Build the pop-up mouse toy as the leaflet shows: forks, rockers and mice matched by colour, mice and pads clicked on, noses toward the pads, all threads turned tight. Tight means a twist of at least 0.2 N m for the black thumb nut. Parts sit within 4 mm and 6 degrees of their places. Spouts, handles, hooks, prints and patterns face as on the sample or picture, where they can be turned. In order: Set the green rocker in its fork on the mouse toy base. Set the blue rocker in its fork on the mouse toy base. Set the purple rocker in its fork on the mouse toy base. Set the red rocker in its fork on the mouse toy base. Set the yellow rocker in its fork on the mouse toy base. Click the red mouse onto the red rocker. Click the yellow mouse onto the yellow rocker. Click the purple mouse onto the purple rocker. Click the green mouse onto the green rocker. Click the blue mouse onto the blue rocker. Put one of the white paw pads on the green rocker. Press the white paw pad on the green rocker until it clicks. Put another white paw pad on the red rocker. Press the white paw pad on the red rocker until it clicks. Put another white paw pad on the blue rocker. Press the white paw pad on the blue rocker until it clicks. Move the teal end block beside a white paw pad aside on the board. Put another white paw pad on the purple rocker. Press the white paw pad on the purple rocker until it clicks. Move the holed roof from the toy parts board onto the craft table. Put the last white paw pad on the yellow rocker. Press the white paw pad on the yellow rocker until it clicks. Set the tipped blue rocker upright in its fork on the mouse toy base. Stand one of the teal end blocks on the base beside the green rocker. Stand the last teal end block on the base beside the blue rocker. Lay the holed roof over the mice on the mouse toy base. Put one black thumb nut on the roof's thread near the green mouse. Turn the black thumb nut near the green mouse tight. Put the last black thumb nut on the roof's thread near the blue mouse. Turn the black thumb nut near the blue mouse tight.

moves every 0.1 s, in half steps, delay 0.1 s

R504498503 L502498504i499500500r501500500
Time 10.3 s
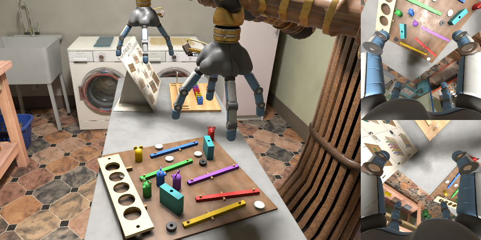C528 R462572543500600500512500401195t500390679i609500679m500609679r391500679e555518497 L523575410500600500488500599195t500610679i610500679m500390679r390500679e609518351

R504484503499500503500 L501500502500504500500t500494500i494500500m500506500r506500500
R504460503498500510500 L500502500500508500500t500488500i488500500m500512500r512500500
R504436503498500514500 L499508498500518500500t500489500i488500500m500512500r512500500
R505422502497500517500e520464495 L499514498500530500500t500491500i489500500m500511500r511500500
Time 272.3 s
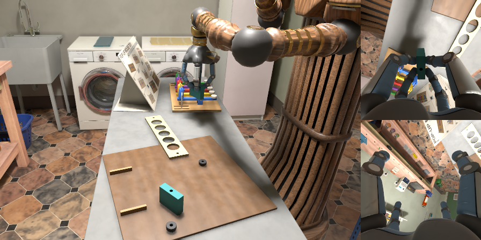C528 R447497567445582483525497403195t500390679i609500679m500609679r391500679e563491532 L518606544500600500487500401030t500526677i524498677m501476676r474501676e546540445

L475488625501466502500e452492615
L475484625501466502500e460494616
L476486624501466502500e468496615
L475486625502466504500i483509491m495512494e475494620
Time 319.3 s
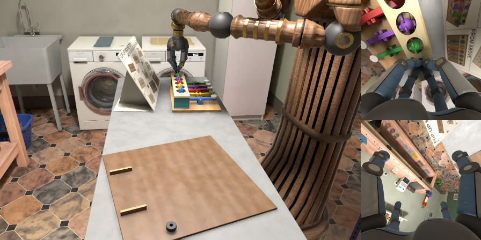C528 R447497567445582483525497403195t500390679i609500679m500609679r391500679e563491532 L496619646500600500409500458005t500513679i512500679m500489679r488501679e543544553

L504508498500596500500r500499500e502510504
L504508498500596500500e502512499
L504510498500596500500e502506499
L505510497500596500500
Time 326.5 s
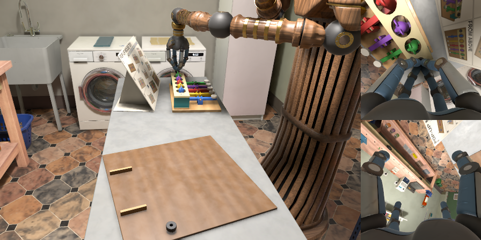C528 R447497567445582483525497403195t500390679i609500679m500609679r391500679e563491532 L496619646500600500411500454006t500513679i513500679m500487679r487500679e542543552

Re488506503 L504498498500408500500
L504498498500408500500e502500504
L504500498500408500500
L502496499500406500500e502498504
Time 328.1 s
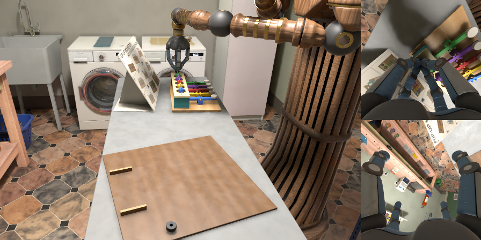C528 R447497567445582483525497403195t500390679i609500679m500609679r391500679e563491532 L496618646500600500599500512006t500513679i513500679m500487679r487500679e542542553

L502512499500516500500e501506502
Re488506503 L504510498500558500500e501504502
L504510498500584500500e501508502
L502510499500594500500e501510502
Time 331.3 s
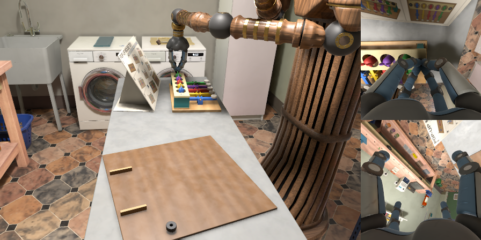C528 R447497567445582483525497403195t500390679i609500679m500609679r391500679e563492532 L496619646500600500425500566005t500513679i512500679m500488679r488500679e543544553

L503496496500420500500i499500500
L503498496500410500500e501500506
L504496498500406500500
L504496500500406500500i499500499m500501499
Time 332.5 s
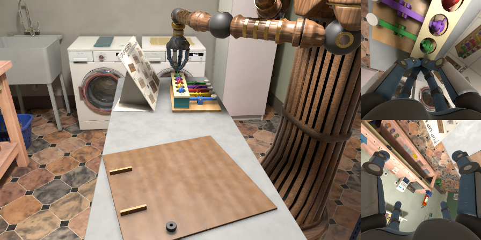C528 R447497567445582483525497403195t500390679i609500679m500609679r391500679e563491532 L496619646500600500471500404006t500513679i513500679m500487679r487500679e543544553

L501498497500408500500
L502496499500408500500e502500504
L504498498500408500500
L504498498500408500500
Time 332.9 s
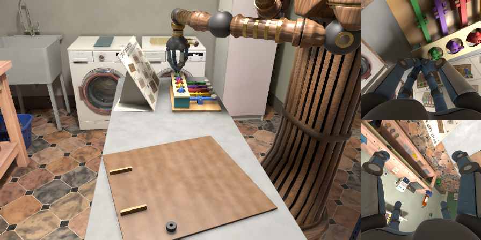C528 R447497567445582483525497403195t500390679i609500679m500609679r391500679e563491532 L496619646500600500549500413006t500513679i513500679m500487679r487500679e543543553

Re494504505 L504500498500406500500e501498502
L504498498501406502500
L504496498500408500500
L501496497500408500500e503498507
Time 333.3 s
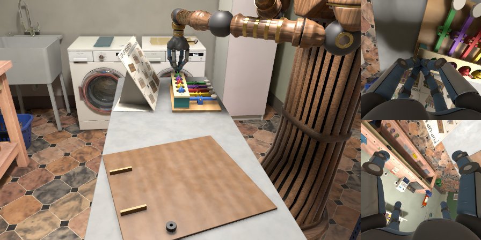C528 R447497567445582483525497403195t500390679i609500679m500609679r391500679e563491532 L496619646500600500594500467006t500513679i513500679m500487679r487500679e542542553

L504498498500408500500
L504498498501416502500
L504506498500462500500
L501512497500516500500
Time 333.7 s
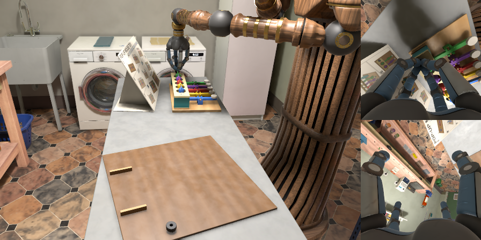C528 R447497567445582483525497403195t500390679i609500679m500609679r391500679e563491532 L496619646500600500596500529006t500513679i513500679m500487679r487500679e543542553

L503510496500558500500e500508500
L504510498500584500500e501508502
L502510499500594500500i499501500r501500500e502510504
L504510498500594500500e501510502
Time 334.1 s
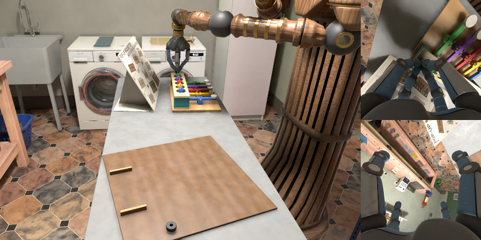C528 R447497567445582483525497403195t500390679i609500679m500609679r391500679e563491532 L496620646500600500599500483006t500513679i512499679m500487679r487500679e543543553

L504510498500594500500e499508503
L504510498500596500500r502499500e499508503
L504510498500596500500e502510504
L504510498500596500500e501510506
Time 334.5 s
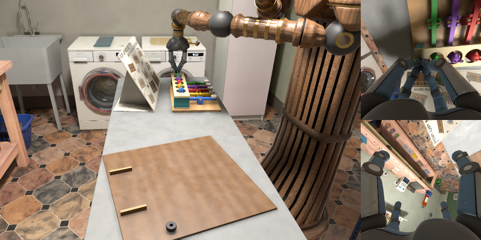C528 R447497567445582483525497403195t500390679i609500679m500609679r391500679e563491532 L496619646500600500563500422006t500513679i512500679m500487679r488501679e542543553

L504510500500596500500i499501499r502499499e501508506
L504510500500596500500m500501500
L506510499500596500500
L505510497500594500500
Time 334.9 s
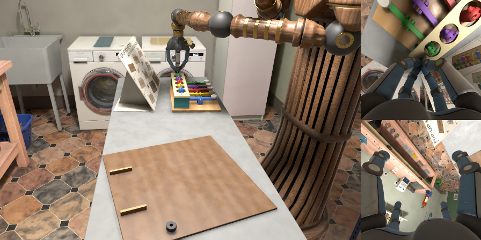C528 R447497567445582483525497403195t500390679i609500679m500609679r391500679e563491532 L496620646500600500505500400006t500513680i512500679m500487679r488501679e542543553

L505510497497594499500i499500500r502498499e504506505
L505510497497596499500m500501500e506504508
L505510497500596500500e499508503
L505510497500596500500e500510500
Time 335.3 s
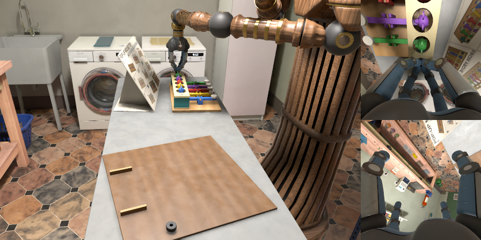C528 R447496567445582483525497403195t500390679i609500679m500609679r391500679e563491533 L496620646500600500431500427006t500513680i512501679m500488679r488501679e543544553

L505510497500596500500r502497499e500510504
L504510498498594501500m501501500e503512507
L504510498498594501500i499499500e504510503
L505510497500596500500e499506503
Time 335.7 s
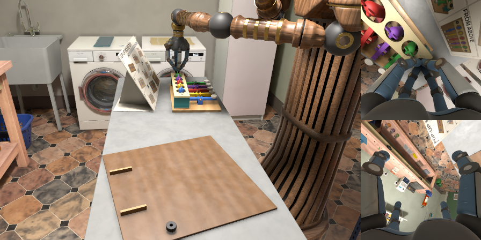C528 R447497567445582483525497403195t500390679i609500679m500609679r391500679e563491533 L496620646500600500402500481005t500513680i512500679m500488679r488500679e543544553

L505510497500596500500r501499500e500508500
L504510498500596500500r501500500e501512502
L504510498500588500500e501508502
L504510498500554500500
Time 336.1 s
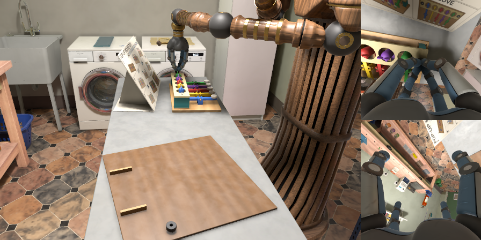C528 R447497567445582483525497403195t500390679i609500679m500609679r391500679e563491533 L496620646500600500418500558005t500513680i512500679m500488679r488500679e543544553

L504510498500520500500
hold
hold
L503502496500486500500i499499499
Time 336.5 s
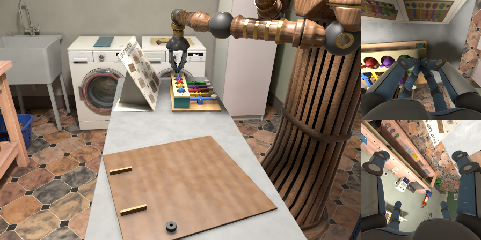C528 R447497567445582483525497403195t500390679i609500679m500609679r391500679e563491533 L496620646500600500428500570005t500513680i512500679m500488679r488500679e543544553

L503496496500466500500
L504494498500440500500i499500499
L505494497500418500500m500501499r501500499
L505496497500410500500i499500500e501498502
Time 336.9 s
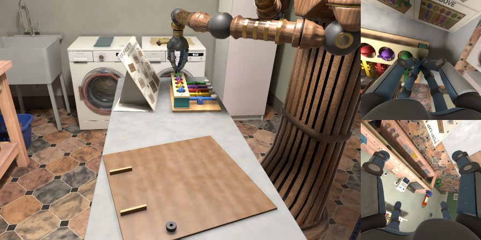C528 R447497568445582483525497403195t500390679i609500679m500609679r391500679e563491533 L496619646500600500409500541006t500513680i513500679m500487680r488500679e543544553

L504498498501408502500
L502498499500406500500
Re495502503 L504500498500406500500e503500505
L504498498500408500500
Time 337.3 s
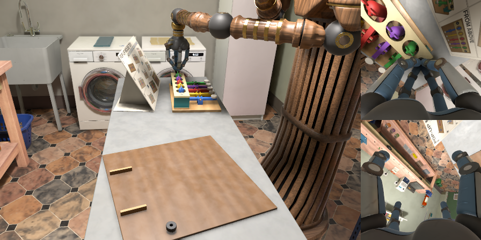C528 R447497567445582483525497403195t500390679i609500679m500609679r391500679e563491532 L496619646500600500402500480006t500513680i513500679m500487679r487500679e542544553

L503496496500408500500
Re495502503 L503498496500408500500e503500505
L504498498500408500500
L502498499500406500500
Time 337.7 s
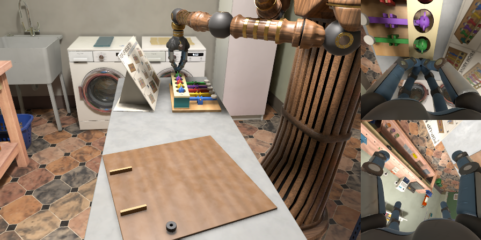C528 R447497567445582483525497403195t500390679i609500679m500609679r391500679e564491532 L496619646500600500447500415006t500513680i513500679m500487679r487500679e542543552

L504498498500406500500e502500504
Re487508501 L504498498500408500500
L502498499500408500500
Re493506503 L504500498500408500500e502500504
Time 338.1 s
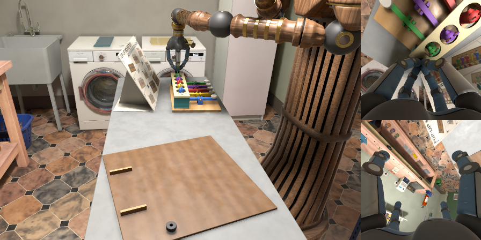C528 R447497567445582483525497403195t500390679i609500679m500609679r391500679e563491532 L496619646500600500516500401006t500513680i513500679m500487679r487500679e542543553

L503496496500406500500
L503496496500406500500
L504498498500408500500e504500503
L504498498500408500500
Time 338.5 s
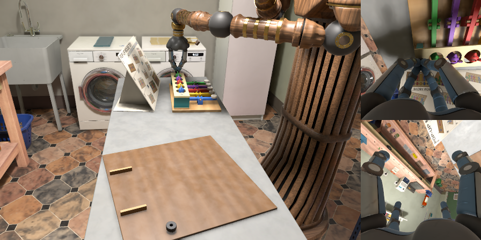C528 R447497567445582483525497403195t500390679i609500679m500609679r391500679e563491532 L496619646500600500571500430006t500513680i513500679m500487679r487500679e543543553

L502498499501408502500
Re494504505 L502500499501406502500e501500502
L503498496500406500500
L504498498500416500500
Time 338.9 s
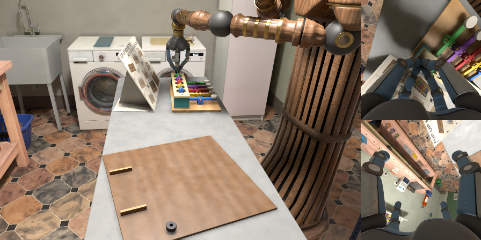C528 R447497567445582483525497403195t500390679i609500679m500609679r391500679e563491532 L496619646500600500600500494006t500513680i513500679m500487679r487500679e543542553

L504504498500464500500
L504512498500516500500e501508502
L503510496500558500500e500506500
L503510496500584500500e500508500
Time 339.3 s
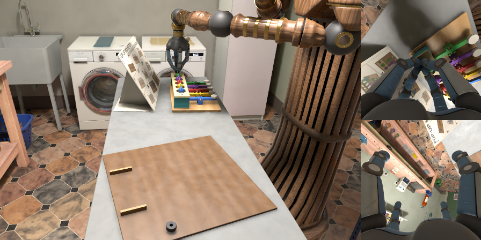C528 R447496567445582483525497403195t500390679i609500679m500609679r391500679e563491532 L496620646500600500599500517006t500513680i512500679m500487679r487500679e543543553

L503510496500594500500e501510502
L503510496500596500500e499510503
L502510499500596500500r501499500e501510506
L504510498498594501500e503508505
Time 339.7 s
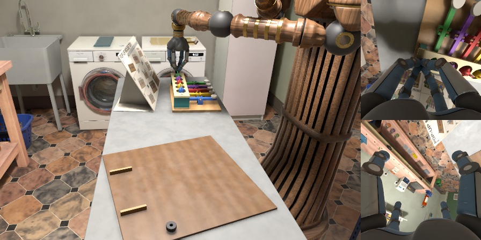C528 R447497567445582483525497403195t500390679i609500679m500609679r391500679e563491532 L496620646500600501586500449006t500513680i512500679m500488679r487501679e542543552

L504510498498594501500e503508505
L504510498500596500500r501499500e501510502
L504510498499596498500e504510503
L504510498500596500500
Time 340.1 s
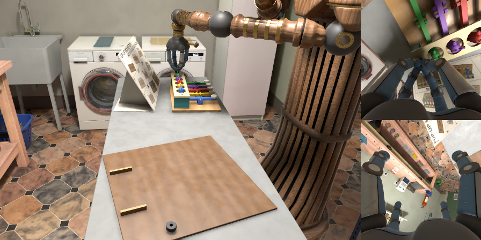C528 R447497567445582483525497403195t500390679i609500679m500609679r391500679e563491532 L496620646500600500532500405006t500513680i512500679m500488679r488501679e542543553

L504510498500596500500r501498500
L504510498498596501500
L504510500498594501500e503504507
L504510500500594500500i499500499e502500504
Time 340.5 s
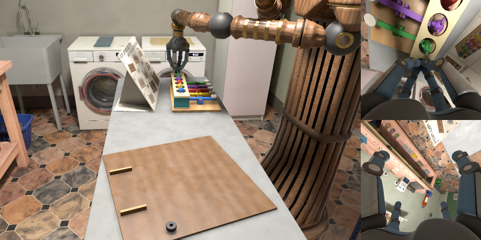C528 R447497567445582483525497403195t500390679i609500679m500609679r391500679e563491532 L496620646500600500461500408006t500513680i512500679m500488679r488501679e543544553

L504510500500596500500
L505510497500596500500
L505510497500596500500
L505510497500596500500i499500500e499506503
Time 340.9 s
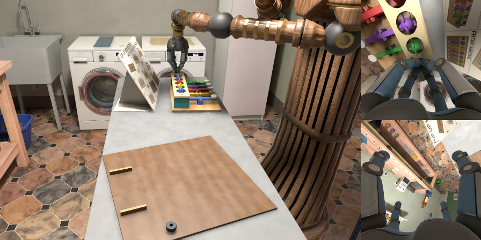C528 R447497567445582483525497403195t500390679i609500679m500609679r391500679e563491532 L496620646500600500410500456006t500513680i512500679m500488679r488501679e542544553

L505510497500596500500e500504504
L505510497498596501500e502508508
L505510497498594501500e502510508
L505510497500594500500e499510503
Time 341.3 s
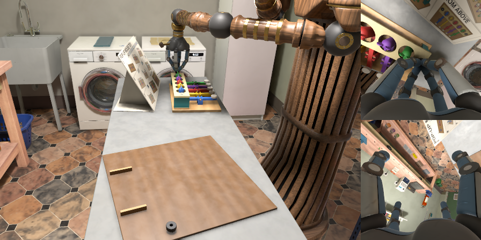C528 R447497567445582483525497403195t500390679i609500679m500609679r391500679e563491533 L496620646500600500403500526006t500513680i512500679m500488679r488501679e543544553

L505510497500590500500r501497500e500512500
L505510497500556500500r500498500e500510504
L505510497499520498500i499499500r500497500
hold
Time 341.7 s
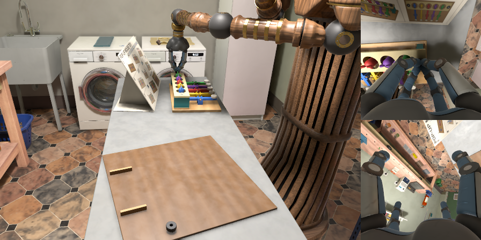C528 R447497567445582483525497403195t500390679i609500679m500609679r391500679e563491532 L496620646500600500428500570006t500513680i512500679m500488679r488501679e543544553

Li498499500r500499500
L505508497500498500500
L505502497500486500500
L505496497500468500500
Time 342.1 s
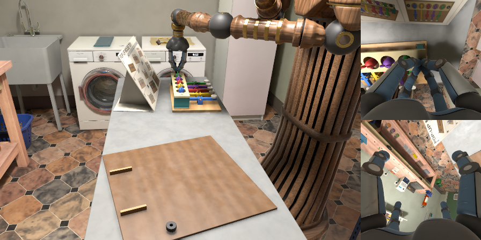C528 R447497567445582483525497403195t500390679i609500679m500609679r391500679e563491532 L496620646500600500427500568006t500513680i512500679m500488679r488500679e543544553

L505494497500442500500
L505494497500418500500i500500499e501498502
L504496498500408500500
L504498498500408500500e502498504
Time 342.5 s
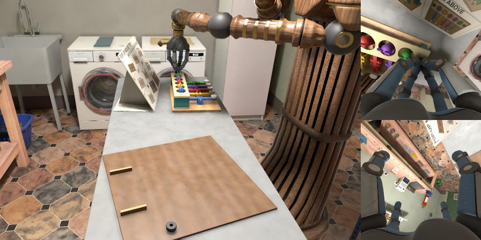C528 R447497567445582483525497403195t500390679i609500679m500609679r391500679e563491532 L496619646500600500403500524006t500513680i512500679m500487679r488500679e542544553

L504500498500408500500
L501498497500406500500
L504498498500406500500e501502502
L504498498500408500500i499500500
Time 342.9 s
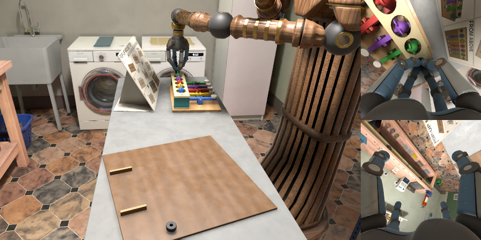C528 R447497567445582483525497403195t500390679i609500679m500609679r391500679e563491532 L496619646500600500411500454006t500513680i513500679m500487679r488500679e543544553

L504498498500408500500e501500502
L504498498500406500500
L501498497500406500500
L504498498500408500500e502500504
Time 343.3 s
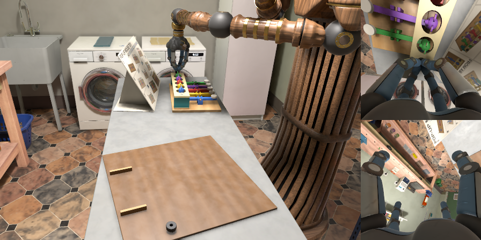C528 R447497567445582483525497403195t500390679i609500679m500609679r391500679e563491532 L496619646500600500463500407006t500513680i513500679m500487679r488500679e542543553

L503498496500408500500
L504498498500408500500e502498504
L504500498500408500500
L502496499500408500500
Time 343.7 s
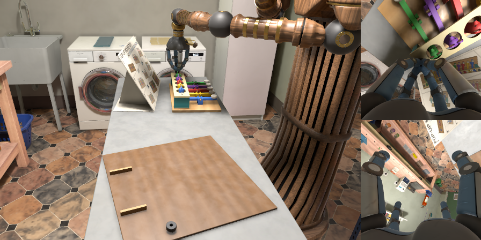C528 R447497567445582483525497403195t500390679i609500679m500609679r391500679e563491532 L496619646500600500533500406006t500513680i513500679m500487679r488500679e542543553

L502498499500406500500e502500504
L503498496500406500500
L503498496501408502500
Re494502505 L504498498501408502500e501498502
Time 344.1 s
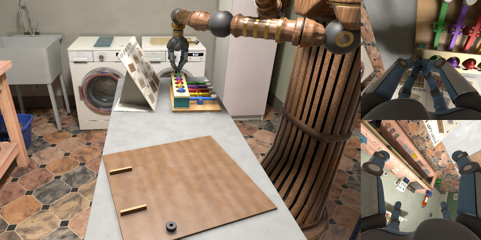C528 R447497567445582483525497403195t500390679i609500679m500609679r391500679e563491532 L496619646500600500587500451006t500513680i513500679m500487679r488500679e543543553

Re489508505 L504498498500406500500
L504496498500406500500
L502498499500416500500
L502506499502464499500
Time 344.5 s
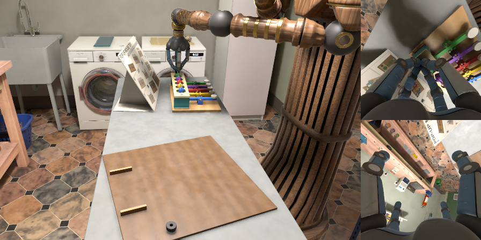C528 R447497567445582483525497403195t500390679i609500679m500609679r391500679e563491532 L496619646500600499599500512006t500513680i513500679m500487679r488500679e543542553

L503512496500516500500e498506501
L503510496501558502500e499504503
L503510496500584500500e500510500
L503510496500594500500e500512504
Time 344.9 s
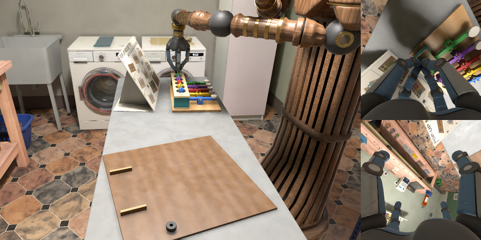C528 R447496567445582483525497403195t500390679i609500679m500609679r391500679e563491532 L496620646500600500600500509006t500513680i512500679m500487679r488500679e543542553

L503510496500594500500e499508503
L504510498498594501500e503508505
L504510498498596501500e503510505
L504510498500596500500e500510504
